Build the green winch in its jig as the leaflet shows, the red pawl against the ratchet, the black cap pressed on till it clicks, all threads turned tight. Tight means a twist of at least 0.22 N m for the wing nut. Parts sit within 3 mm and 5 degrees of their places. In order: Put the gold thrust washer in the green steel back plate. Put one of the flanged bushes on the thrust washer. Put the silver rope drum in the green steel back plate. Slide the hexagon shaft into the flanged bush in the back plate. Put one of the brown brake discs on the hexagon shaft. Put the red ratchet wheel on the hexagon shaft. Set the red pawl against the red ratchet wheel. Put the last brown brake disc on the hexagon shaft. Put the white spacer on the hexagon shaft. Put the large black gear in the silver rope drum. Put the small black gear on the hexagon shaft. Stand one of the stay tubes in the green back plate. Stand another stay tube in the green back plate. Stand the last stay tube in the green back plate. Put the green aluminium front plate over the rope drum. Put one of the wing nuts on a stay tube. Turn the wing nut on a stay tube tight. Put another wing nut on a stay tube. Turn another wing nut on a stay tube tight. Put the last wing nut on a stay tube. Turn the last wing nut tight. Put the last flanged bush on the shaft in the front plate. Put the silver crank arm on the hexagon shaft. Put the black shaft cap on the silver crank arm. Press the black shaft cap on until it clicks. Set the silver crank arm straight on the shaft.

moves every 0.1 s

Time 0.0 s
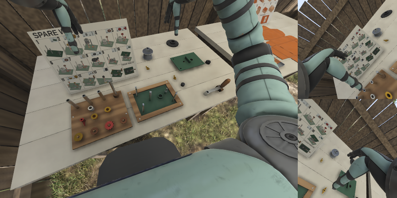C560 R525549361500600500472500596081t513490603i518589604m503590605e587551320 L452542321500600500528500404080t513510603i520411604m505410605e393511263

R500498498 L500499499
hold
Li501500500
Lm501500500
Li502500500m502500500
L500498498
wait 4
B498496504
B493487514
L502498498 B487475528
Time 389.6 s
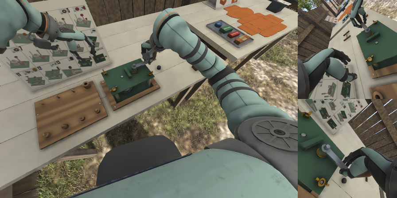C563 R504583344505600504447500585016t513523605i520551606m506551606e578575315 L442572334500600500438500421039t512487605i520435606m505435605e387556263

Rt500498500i500502500m500502500
Rt500498500i500503500
Rt500498500i500503500m500503500
Rt500493500i500509500m500509500
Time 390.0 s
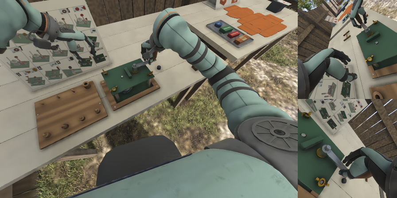C563 R504582344505600504447500585021t513521605i520554606m506554606e578575315 L442572334500600500438500421039t512487605i520435606m505435605e387556263

Rt500494500i500509500m500509500
Rt500496500
hold
hold
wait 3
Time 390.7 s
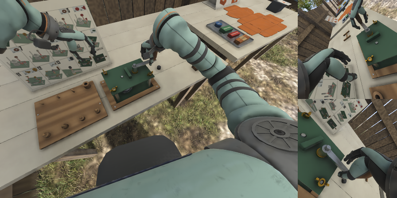C563 R504582344505600504447500585034t513516605i520563606m506562606e578575315 L442572334500600500438500421039t512487605i520435606m505435605e387556263

R501496499
R501492499
R500482498
R500469498
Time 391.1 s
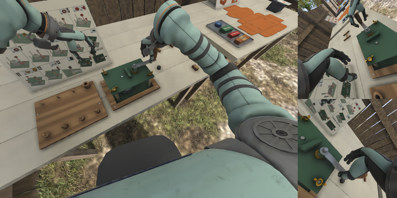C563 R504577343505600504447500585034t513516605i520563606m506562606e578572316 L442572334500600500438500421039t512487605i520435606m505435605e387556263

R501460499e496471511
R502456501500499500500e496469509
R504455502500497500500e497469508
R506454504500495501500e498472506
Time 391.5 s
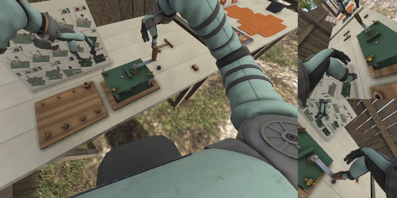C563 R505558345505600504444500583034t513516605i520563606m506562606e578557320 L442572334500600500438500421039t512487605i520435606m505435605e387556263

R508459507499493501500e499480503
R511467509500491501500
R512483510500489501500
R512502511499488501500
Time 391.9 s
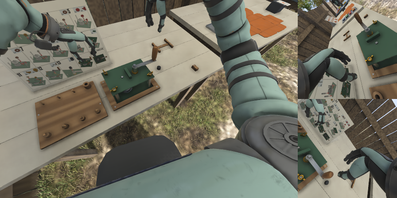C563 R509548349503600503433499574034t513516605i520563606m506562606e578552321 L442572335500600500438500421039t512487605i520435606m505435605e387556263

R513519513499488501500
R514533513500488500500e499544492
R513541512500489500500e496548489
R513543512499489500500e495546486
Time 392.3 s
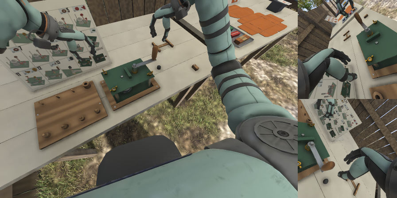C563 R515563355501600502420499560034t513516605i520563606m506562606e578569317 L442572334500600500438500421039t512487605i520435606m505435605e387556263

R513542512499488500500
R512543511499488500500
R511543510500490500500
R509543508500492500500e490531483
